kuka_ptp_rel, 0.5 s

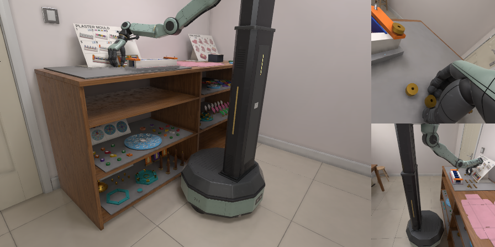R joints -22 48 47 36 -87 -78, 659 366 909, 0 0 -100, -19 98 0, 36, tips 19 29 149, 31 84 150, 8 84 150, -14 49 80. Torso joints 678. Base. Camera -679 1173 1045, 62 -70 -35, -74 -67 2

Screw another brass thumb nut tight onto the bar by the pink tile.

PTP_REL {A1 0.00, A2 -0.02, A3 0.06, A4 0.00, A5 -0.02, A6 0.02}
GRIP(21.4)
SET_thumb({thumb_x 0.2, thumb_y 6.8, thumb_z 0.0})
SET_index({index_x 0.0, index_y -8.9, index_z -0.1})
SET_middle({middle_x 0.8, middle_y -10.5, middle_z -0.1})
